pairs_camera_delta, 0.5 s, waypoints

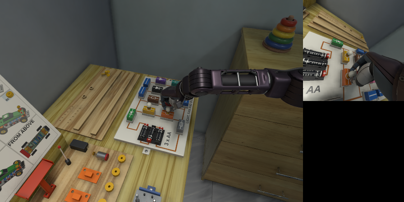R 59 29 688, -2 72 69, -66 -53 53, 3, tips 3 28 103, 15 50 105, 5 38 59, -9 35 53, -18 34 47. Base. Camera 568, 2 -72 -70

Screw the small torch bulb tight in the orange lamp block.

position x=+3 y=-2 z=+0 rotation rx=+0.1 ry=+0.5 rz=+0.2 grip=+9 thumb thumb_x=+10 thumb_y=-6 thumb_z=+1 index index_x=-1 index_y=+7 index_z=+0 middle middle_x=+0 middle_y=+0 middle_z=+0 ring ring_x=+0 ring_y=+0 ring_z=+0 little little_x=+0 little_y=+0 little_z=+0 | base forward=+0 left=+0 turn_left=-0.1
